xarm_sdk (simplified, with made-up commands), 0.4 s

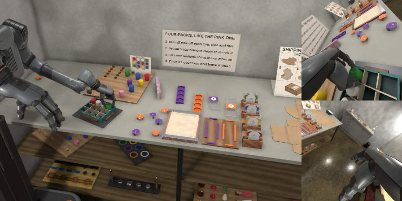R 495 -341 1377, 0 0 -100, 100 0 0, 96, tips 17 -13 122, 29 106 123, 6 107 125, -18 107 121. L 395 416 865, -1 1 -100, -90 -44 0, 17, tips 16 -22 124, 25 -67 125, 6 -45 63, -14 -43 56. Base. Camera 935 -901 1883, -17 79 -58, 98 19 -3
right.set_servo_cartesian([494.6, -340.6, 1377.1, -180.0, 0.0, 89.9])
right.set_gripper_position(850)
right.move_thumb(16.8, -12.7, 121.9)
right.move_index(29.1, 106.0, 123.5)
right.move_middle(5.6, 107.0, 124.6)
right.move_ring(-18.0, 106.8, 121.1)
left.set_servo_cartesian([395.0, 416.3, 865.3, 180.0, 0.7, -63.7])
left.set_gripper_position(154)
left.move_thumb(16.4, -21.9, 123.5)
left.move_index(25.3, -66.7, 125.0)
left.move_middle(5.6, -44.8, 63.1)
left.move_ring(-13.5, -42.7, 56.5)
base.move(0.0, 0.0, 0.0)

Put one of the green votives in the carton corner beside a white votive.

right.set_servo_cartesian([494.4, -340.5, 1377.2, -180.0, 0.0, 90.0])
left.set_servo_cartesian([395.6, 416.0, 857.6, 180.1, 0.7, -63.7])
left.set_gripper_position(20)
left.move_thumb(18.3, -31.9, 122.0)
left.move_index(24.3, -56.7, 122.1)
left.move_middle(5.6, -44.9, 63.2)
left.move_ring(-13.4, -42.8, 56.4)
